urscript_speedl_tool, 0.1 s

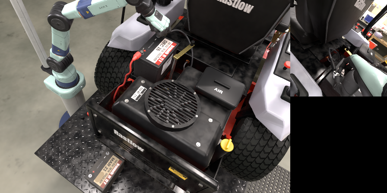R 122 612 760, 5 99 16, 97 -1 -26, 2, tips 19 34 107, 19 56 108, 6 45 63, -10 43 56, -22 42 51. Camera 1929, 7 83 55, 100 -9 0

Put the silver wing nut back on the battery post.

speedl(in_tool([0.000, 0.000, 0.000, 0.00, 0.00, 0.00]), a=5)
rq_move(255)
set_thumb([0.000, 0.000, 0.000])
set_index([0.000, 0.000, 0.000])
set_middle([0.000, 0.000, 0.000])
set_ring([0.000, 0.000, 0.000])
set_little([0.000, 0.000, 0.000])
